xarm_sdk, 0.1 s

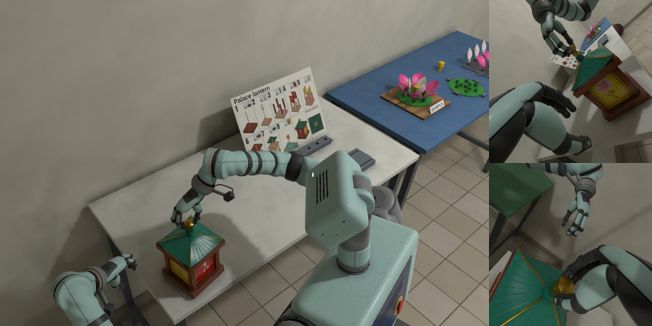R 507 24 234, 0 -2 -100, 47 88 -2, 22, tips 12 22 104, 18 56 105, 4 56 105. L 550 224 176, 7 -33 -94, -19 92 -34, 40, tips 13 -13 104, 18 -65 105, 4 -65 105. Base. Camera -89 597 1167, 44 -61 -66, -80 -60 2
right.set_servo_cartesian([506.9, 23.7, 233.9, -179.1, 0.6, 152.0])
right.set_gripper_position(232)
right.move_thumb(11.7, 21.8, 104.3)
right.move_index(18.3, 56.5, 105.3)
right.move_middle(3.5, 56.4, 104.9)
left.set_servo_cartesian([549.9, 223.7, 175.8, -160.1, 0.1, -168.1])
left.set_gripper_position(419)
left.move_thumb(12.7, -13.2, 104.4)
left.move_index(17.7, -65.5, 105.3)
left.move_middle(3.5, -65.5, 105.3)
base.move(0.0, 0.0, 0.0)

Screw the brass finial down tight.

right.set_servo_cartesian([506.9, 24.2, 233.5, -179.6, 0.5, 123.0])
right.set_gripper_position(76)
right.move_thumb(14.4, 31.3, 102.3)
right.move_index(17.5, 49.6, 103.4)
right.move_middle(3.7, 55.1, 104.1)
left.set_servo_cartesian([549.8, 224.0, 175.8, -160.2, 0.1, -168.0])
left.set_gripper_position(417)
left.move_thumb(12.9, -13.4, 104.4)
left.move_index(17.7, -65.8, 104.6)
